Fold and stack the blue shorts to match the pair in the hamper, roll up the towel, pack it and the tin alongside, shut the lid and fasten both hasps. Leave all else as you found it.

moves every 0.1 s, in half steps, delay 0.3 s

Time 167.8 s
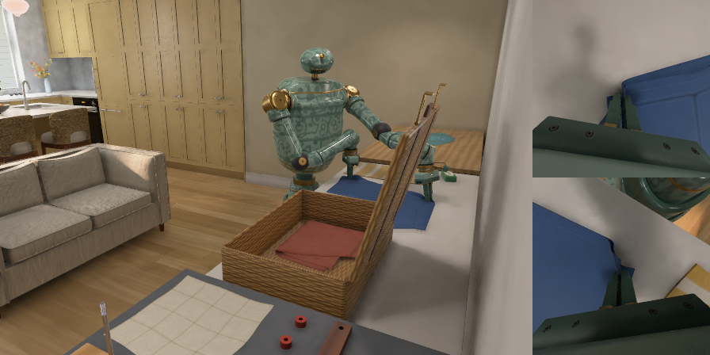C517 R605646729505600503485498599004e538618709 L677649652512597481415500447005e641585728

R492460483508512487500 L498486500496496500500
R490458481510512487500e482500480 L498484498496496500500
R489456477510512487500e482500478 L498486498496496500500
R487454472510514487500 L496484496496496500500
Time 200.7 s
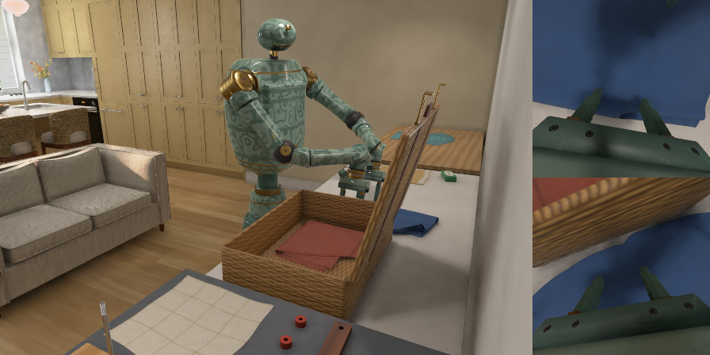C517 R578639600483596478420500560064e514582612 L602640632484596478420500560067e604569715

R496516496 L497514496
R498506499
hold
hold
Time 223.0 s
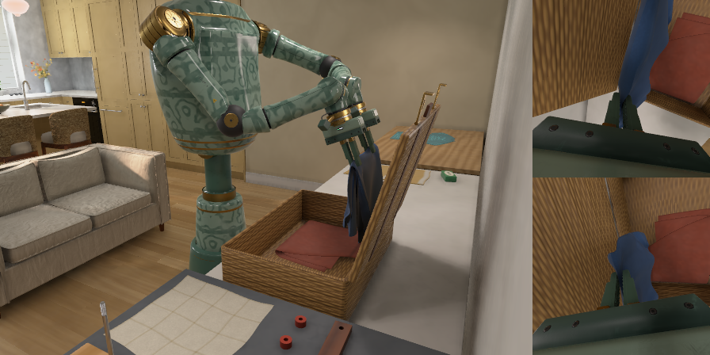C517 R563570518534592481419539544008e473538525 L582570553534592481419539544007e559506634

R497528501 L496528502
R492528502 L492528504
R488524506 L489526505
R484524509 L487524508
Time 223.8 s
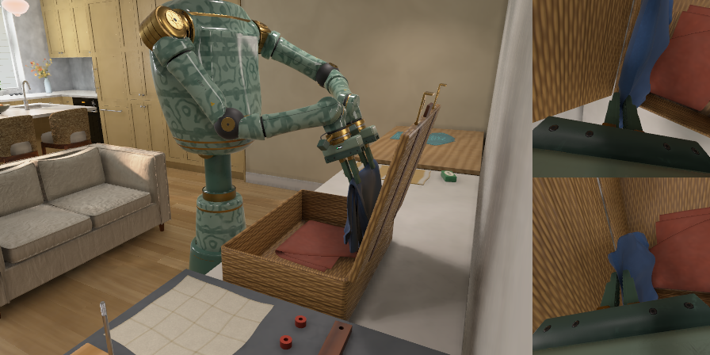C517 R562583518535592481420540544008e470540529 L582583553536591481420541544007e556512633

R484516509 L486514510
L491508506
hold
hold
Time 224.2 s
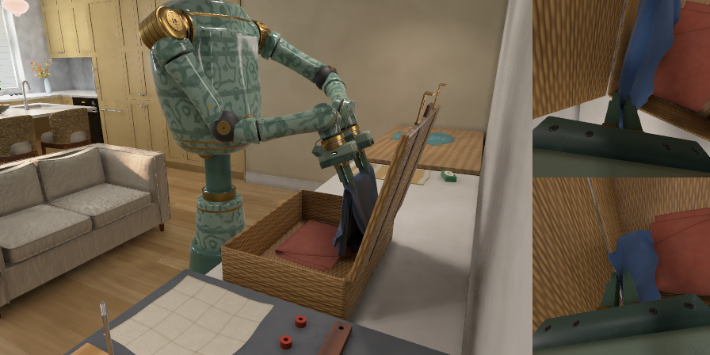C517 R559588520535592481420540544008e467543531 L578588555536591480420541544007e555515634

hold
hold
hold
hold
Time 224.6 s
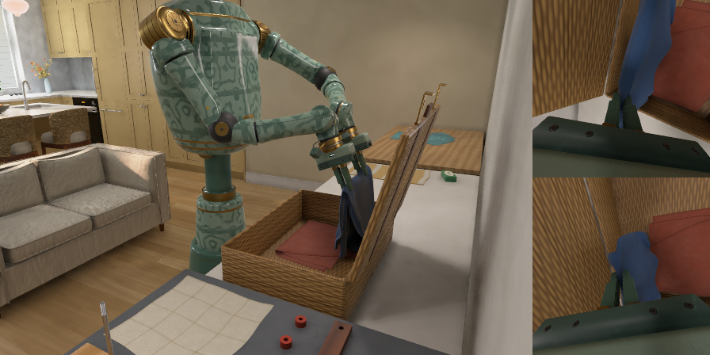C517 R558589520535592481420540544008e466543531 L577589555536591480420541544007e554515635

R497496501
hold
hold
hold
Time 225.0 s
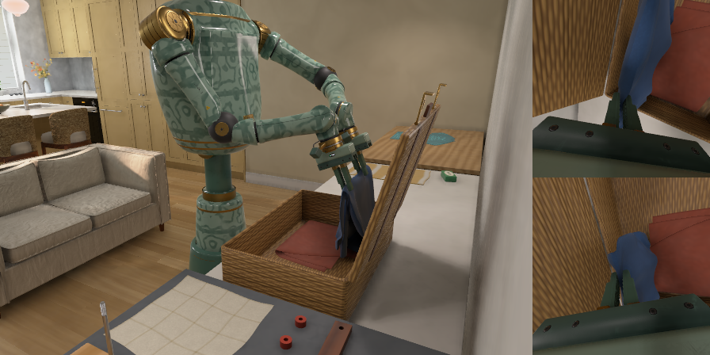C517 R558589520535592481420540544008e466543531 L577589555536591480420541544007e554515635

hold
hold
hold
hold
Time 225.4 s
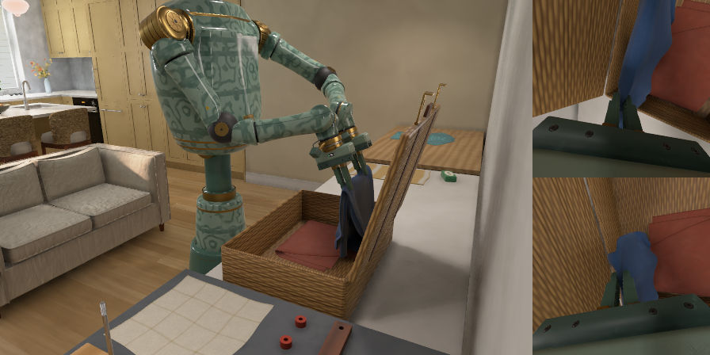C517 R558588520535592481420540544008e466544531 L577589555536591480420541544007e554515635

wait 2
R499508502 L499508502
R499518502 L499516502
R497524501e496502499 L498522503
R496524502 L496524502
R495524504 L495526504
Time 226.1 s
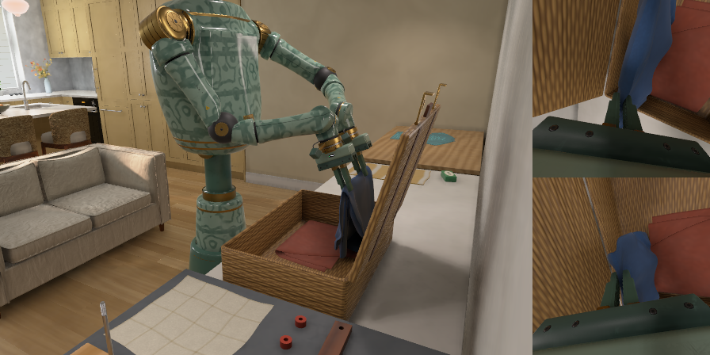C517 R558590520535592481420540544008e466544531 L577590555536591481420541544007e554516635

R492526504 L493526503
R492524504499500497500 L492522504
R491522506 L491520506
R488516506500500500500 L489516509500500500500
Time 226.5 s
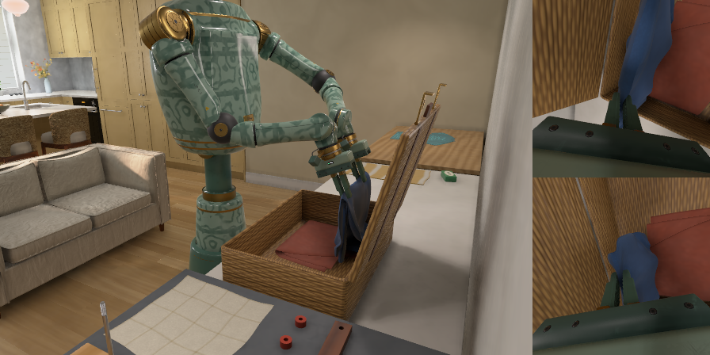C517 R557595521535592481420540544008e465544532 L577595556536591481420541544007e553518634

R484512509501500503500 L483512510501500503500
R476510513502500504500 L478508514502500504500
R471508517502500504500 L471508517
R468506519502500504500e474512499 L466506518502500504500
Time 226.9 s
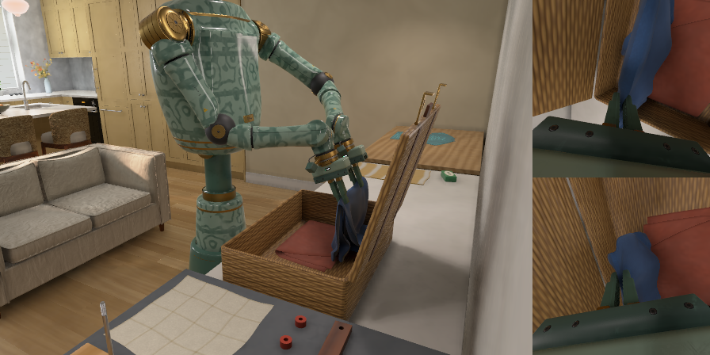C517 R555600522536591481420541544008e463545534 L574600557535592481420540544007e551520634

R462506520502500504500e471512497 L462506520502498504500
R462506520502498504500e470512494 L464506521502500504500
R464508521502498504500e472512495 L464508521502500504500
R468512519504500505500e477510499 L468512519504500505500
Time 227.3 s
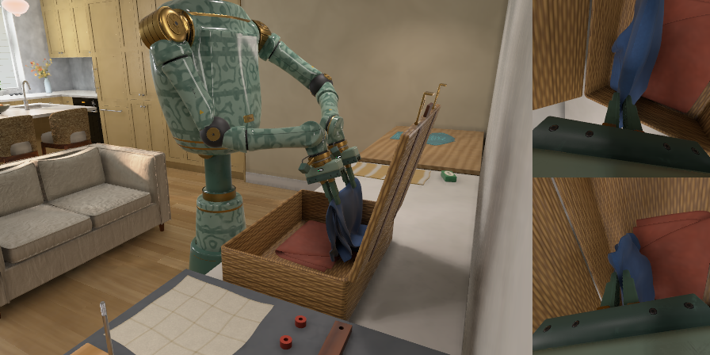C517 R549601525533593482419538545008e459547535 L568601561532593482419537545007e551522637

R470512518503500507500e483506503 L470514516505500506500
R470514516503500507500 L473514515505500506500
R473516515504500508500 L473516515504500508500
R476518513504500508500 L475518515504500508500
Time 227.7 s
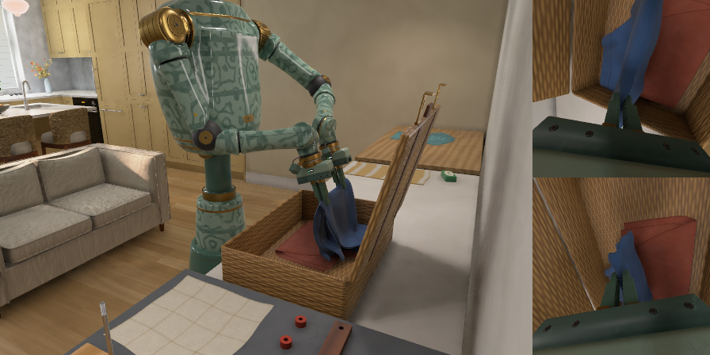C517 R542604529530594484418534545008e453550534 L561604565529594484417534545007e550523640

R476518513504500508500 L476518513504500505500
R478518511504500505500 L479518512504500505500
R478518511504500505500 L479518512503500507500
R480518511504500505500 L480518511503500507500e499502497
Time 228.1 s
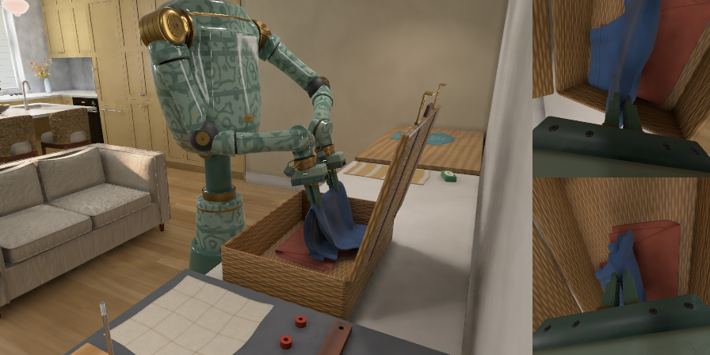C517 R537608532525596486416528546008e451550535 L556607567524596487416528546007e549524641

R483518510504500505500 L483516510504500505500
R487516508502500504500 L485514507502500504500
R488512506502500504500 L488512506502500504500
R492506504501500503500 L492508504
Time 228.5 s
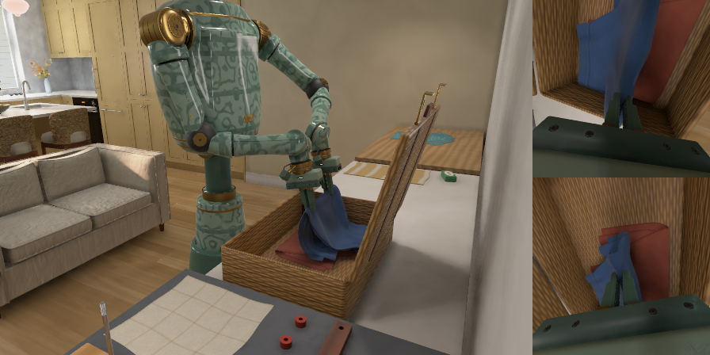C517 R532612535521597489415524547008e448551536 L551611570520597489415523547007e548526641

hold
hold
hold
hold
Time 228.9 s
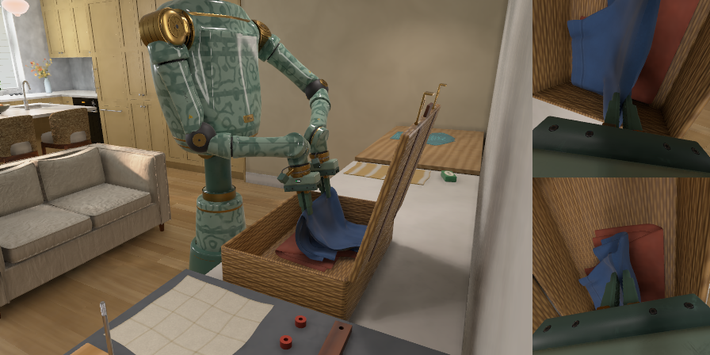C517 R530614536519598490414521547008e448552537 L550614571518598490414521547007e547527640

hold
R491504503502500501500 L491504503502500501500
R481510506502500504500e491502496 L483510507502500504500
R474514509504500505500e488502496 L476516510502498504500
R473518511504500505500e486504500 L473518511504498505500
R471520514503500507500 L470522511504500505500
R469524513503500507500 L471524514503500507500
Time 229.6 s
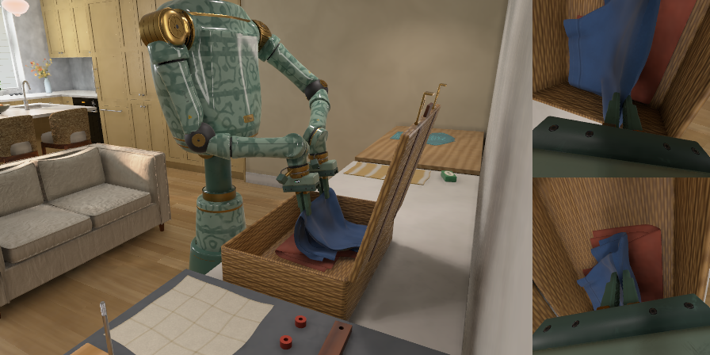C517 R529615536518598490414520547008e447552537 L548615571517598491414519547007e546527640

R472526512504500508500 L472526512503500507500
R472528512504500508500 L473528511504500508500
R473530511504500508500 L473532511504500508500
R477532509504500508500e498500492 L476532510504500508500
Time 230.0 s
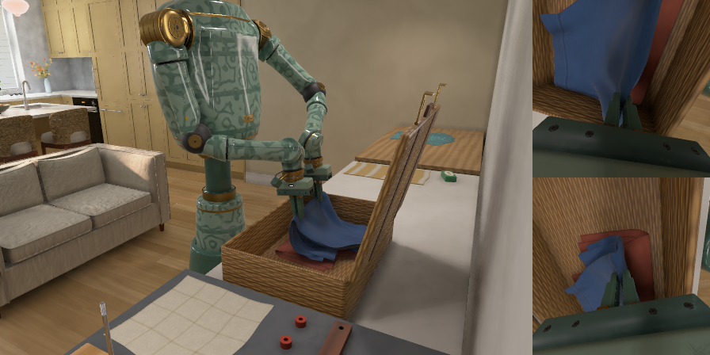C517 R523619539513599493413515548008e444553538 L542619574513599493413515547007e544530640

R480532508504500508500e505498489 L480532508504500508500
R481532506504500508500e506498495 L483534507504500508500
R484530509505500506500e509496497 L485532507504500508500
R487530505505500506500e512496496 L487530508505500506500
